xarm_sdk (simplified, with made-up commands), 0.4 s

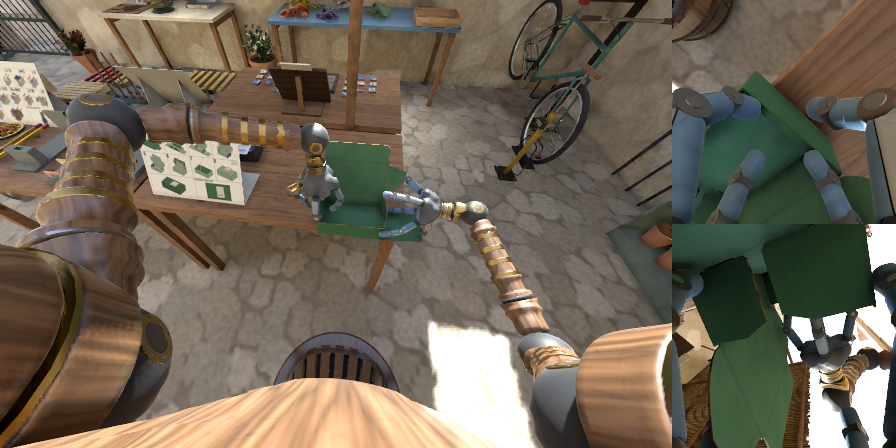R 643 -127 910, 16 98 -13, -44 19 88, 195, tips 0 -109 178, 113 0 177, 0 113 177, -114 0 176. L 619 117 894, 0 0 -100, 2 100 0, 68, tips 0 44 179, 45 0 177, 0 -44 179, -44 1 177. Base. Camera 103 7 1543, 56 6 -83, 10 -99 0
right.set_servo_cartesian([642.9, -127.4, 909.9, 98.5, 27.2, 174.4])
right.set_gripper_position(850)
right.move_thumb(0.0, -108.6, 178.0)
right.move_index(113.3, -0.2, 176.8)
right.move_middle(0.0, 113.3, 176.6)
right.move_ring(-114.2, 0.2, 176.5)
left.set_servo_cartesian([619.5, 117.5, 894.2, -179.7, 0.2, 178.9])
left.set_gripper_position(295)
left.move_thumb(0.0, 43.6, 178.5)
left.move_index(44.6, 0.1, 177.1)
left.move_middle(0.2, -44.0, 178.9)
left.move_ring(-43.5, 1.0, 177.3)
base.move(0.0, 0.0, 0.0)

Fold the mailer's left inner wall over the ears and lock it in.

right.set_servo_cartesian([644.5, -128.1, 904.4, 99.0, 25.8, 174.4])
right.move_thumb(0.0, -122.6, 172.2)
right.move_index(111.3, -0.2, 177.7)
right.move_middle(0.0, 113.4, 176.5)
right.move_ring(-113.6, -0.1, 177.0)
left.set_servo_cartesian([619.7, 119.2, 897.3, -179.7, -0.2, 179.0])
left.set_gripper_position(296)
left.move_thumb(0.0, 43.2, 178.5)
left.move_index(43.6, 0.2, 180.1)
left.move_middle(0.3, -44.1, 178.9)
left.move_ring(-44.5, -0.5, 179.6)
base.move(0.0, -0.1, 0.0)
